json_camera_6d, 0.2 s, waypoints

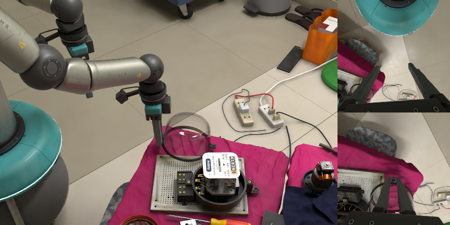R -25 71 1117, 9 77 63, 8 -63 77, 16. L -229 -78 1100, 2 73 68, -43 -60 67, 80. Camera 853, -2 -73 -68
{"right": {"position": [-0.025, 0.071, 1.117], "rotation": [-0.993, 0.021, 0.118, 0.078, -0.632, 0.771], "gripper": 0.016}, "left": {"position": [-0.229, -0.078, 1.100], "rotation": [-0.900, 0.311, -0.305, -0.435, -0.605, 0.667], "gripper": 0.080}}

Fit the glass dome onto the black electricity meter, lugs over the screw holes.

{"right": {"position": [-0.026, 0.056, 1.103], "rotation": [-0.992, 0.030, 0.125, 0.079, -0.632, 0.771], "gripper": 0.000}, "left": {"position": [-0.229, -0.078, 1.100], "rotation": [-0.900, 0.312, -0.304, -0.435, -0.605, 0.667], "gripper": 0.080}}
